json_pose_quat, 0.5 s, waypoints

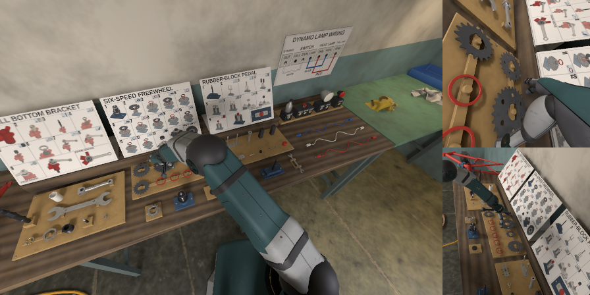R 506 529 37, 30 -13 -95, 26 96 -5, 96, tips 15 2 125, 26 139 102, 4 131 118. Base. Camera 16 181 796, 64 7 -77, 10 -99 0
{"arm": {"position": [0.506, 0.529, 0.037], "rotation": [0.158, 0.125, 0.978, -0.048], "gripper": 0.096, "thumb": [0.015, 0.002, 0.125], "index": [0.026, 0.139, 0.102], "middle": [0.004, 0.131, 0.118]}, "base": [0.000, 0.000, 0.000]}

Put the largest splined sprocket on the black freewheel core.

{"arm": {"position": [0.509, 0.531, 0.021], "rotation": [0.157, 0.126, 0.979, -0.045], "index": [0.026, 0.142, 0.100]}}
